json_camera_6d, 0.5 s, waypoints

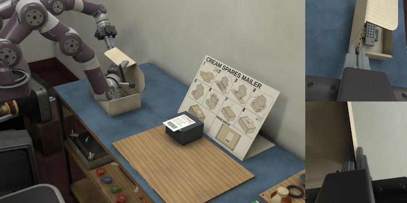R -123 -169 1662, 34 -61 71, -19 -79 -58, 6. L -206 -265 1869, 33 92 -20, -87 21 -45, 5. Base. Camera 1673, 1 -86 -50
{"right": {"position": [-0.123, -0.169, 1.662], "rotation": [-0.920, -0.067, 0.386, -0.187, -0.789, -0.584], "gripper": 0.006}, "left": {"position": [-0.206, -0.265, 1.869], "rotation": [0.377, -0.321, -0.869, -0.865, 0.213, -0.454], "gripper": 0.005}, "base": [0.000, 0.000, 0.000]}

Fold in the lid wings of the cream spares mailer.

{"right": {"position": [-0.111, -0.176, 1.638], "rotation": [-0.920, -0.317, 0.230, 0.213, -0.897, -0.387], "gripper": 0.030}, "left": {"position": [-0.206, -0.265, 1.869], "rotation": [0.381, -0.325, -0.865, -0.864, 0.207, -0.459], "gripper": 0.000}, "base": [0.000, 0.000, 0.000]}
